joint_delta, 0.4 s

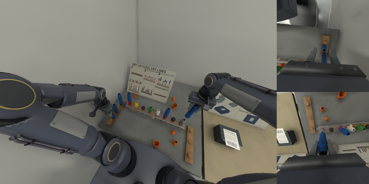R joints -16 19 2 98 -21 70 27, 431 -151 264, 0 0 -100, 0 100 0, 29. L joints 1 -6 -29 134 -29 44 -10, 243 355 152, 0 0 -100, -1 100 0, 42. Torso joints 581. Base. Camera 43 32 742, 60 26 -75, 40 -92 0

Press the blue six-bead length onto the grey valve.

R511525492536490437507471 B500500500
